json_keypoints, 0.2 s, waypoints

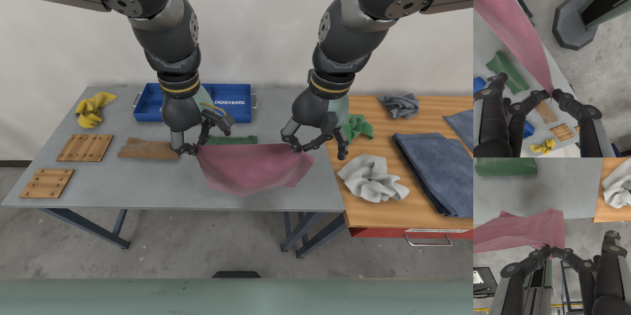R 397 -145 324, -1 -1 -100, 0 -100 1, 0, tips 0 -11 143, 23 88 141, 0 5 144, -23 78 145. L 396 86 326, 0 0 -100, -79 61 0, 0, tips 0 9 144, 23 -77 146, 0 -7 146, -23 -78 145. Base. Head 0 54. Camera 123 -1 666, 58 0 -81, 0 -100 0
{"right": {"points": [397.2, -144.3, 444.5, 396.5, -135.2, 324.4, 396.6, -155.2, 324.6], "thumb": [0.0, -11.4, 143.5], "index": [23.0, 87.6, 141.0], "middle": [0.0, 5.1, 143.7], "ring": [-23.0, 78.0, 145.2]}, "left": {"points": [396.7, 85.6, 445.7, 388.4, 92.1, 325.7, 404.2, 79.8, 325.6], "thumb": [0.0, 9.2, 143.7], "index": [23.0, -77.4, 145.5], "middle": [0.0, -7.1, 145.8], "ring": [-23.0, -77.7, 144.8]}, "base": [0.0, 0.0, 0.000], "head": [-0.001, 0.949]}

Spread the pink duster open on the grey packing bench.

{"right": {"points": [401.6, -144.1, 442.9, 400.4, -135.1, 322.8, 400.5, -155.1, 323.0], "thumb": [0.0, 0.2, 138.3], "index": [23.0, 89.2, 140.3], "middle": [0.0, -10.6, 135.7], "ring": [-23.0, 78.2, 145.2]}, "left": {"points": [401.3, 85.8, 444.2, 392.5, 92.3, 324.3, 408.3, 80.0, 324.1], "thumb": [0.0, -2.5, 138.5], "index": [23.0, -77.8, 145.0], "middle": [0.0, 13.6, 134.8], "ring": [-23.0, -78.1, 144.9]}, "base": [0.4, 0.0, 0.000], "head": [-0.003, 0.949]}
